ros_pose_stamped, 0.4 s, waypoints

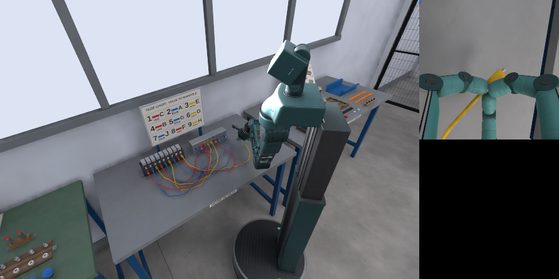R 244 -485 78, 5 -62 -78, -84 -45 31, 4, tips 0 -11 136, 7 4 133, -11 6 136. Base. Camera 143 743 1030, 23 -75 -62, -97 -23 -8
pose: {position: {x: 0.2436, y: -0.4849, z: 0.0777}, orientation: {x: 0.833, y: -0.444, z: 0.177, w: 0.280}}
gripper: {position: 0.0042}
thumb: {thumb_x: 0.0000, thumb_y: -0.0107, thumb_z: 0.1363}
index: {index_x: 0.0070, index_y: 0.0041, index_z: 0.1325}
middle: {middle_x: -0.0107, middle_y: 0.0062, middle_z: 0.1363}
base: {forward: 0.0000, left: 0.0000, turn_left: 0.000}

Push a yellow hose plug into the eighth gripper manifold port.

pose: {position: {x: 0.2955, y: -0.4663, z: 0.0803}, orientation: {x: 0.886, y: -0.312, z: 0.225, w: 0.260}}
gripper: {position: 0.0000}
thumb: {thumb_x: 0.0000, thumb_y: -0.0062, thumb_z: 0.1331}
index: {index_x: 0.0059, index_y: 0.0040, index_z: 0.1326}
middle: {middle_x: -0.0036, middle_y: 0.0021, middle_z: 0.1324}
base: {forward: 0.0001, left: 0.0000, turn_left: 0.000}
